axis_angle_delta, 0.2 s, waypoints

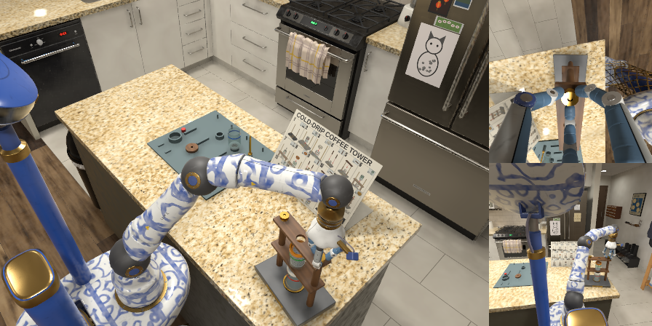R 426 -370 287, 0 1 -100, -77 64 0, 24, tips 0 -20 146, 18 7 146, -19 10 146. Base. Camera -106 -675 1163, 48 55 -68, 75 -66 0

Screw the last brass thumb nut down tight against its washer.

position: 0.1 0.1 0.0; gripper: 2.8; thumb: 0.0 -0.3 0.0; index: 0.0 0.2 0.0; middle: -0.3 0.2 0.0
base: 0.0 0.0 0.0
